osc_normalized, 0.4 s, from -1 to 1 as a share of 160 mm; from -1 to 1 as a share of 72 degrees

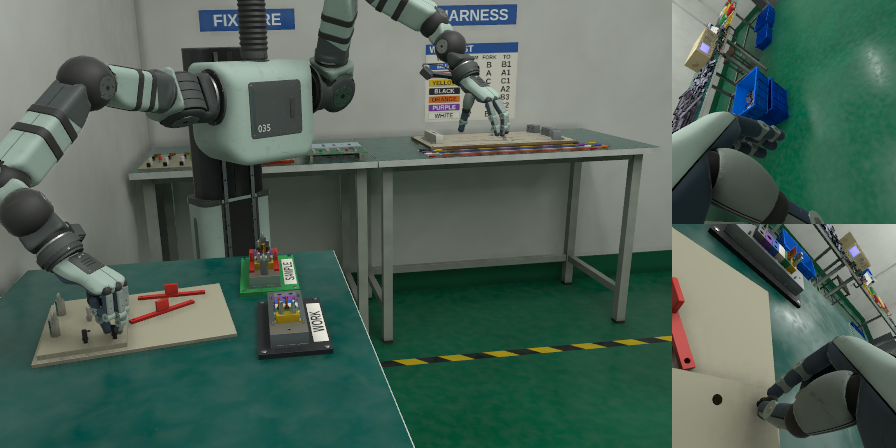R 456 -547 33, 6 5 -100, 85 51 8, 0, tips 13 30 105, 14 47 105, 5 36 58, -8 35 52. L 481 289 236, 0 0 -100, -100 0 0, 81, tips 13 10 103, 18 -89 104, 3 -89 105, -11 -90 102. Base. Camera 1299 -836 416, -73 63 -27, 66 75 -3

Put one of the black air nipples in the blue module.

[0.032, 0.052, 0.089, 0.000, 0.000, 0.000, 1.00, 0.006, -0.010, -0.003, 0.000, 0.009, 0.003, 0.000, 0.000, 0.007, 0.000, -0.007, 0.004, 0.000, 0.000, 0.000, 0.000, 0.000, 0.000, -1.00, 0.000, 0.000, 0.000, 0.000, 0.000, 0.000, 0.000, 0.000, 0.000, 0.000, 0.000, 0.000, 0.000, 0.000, 0.000]
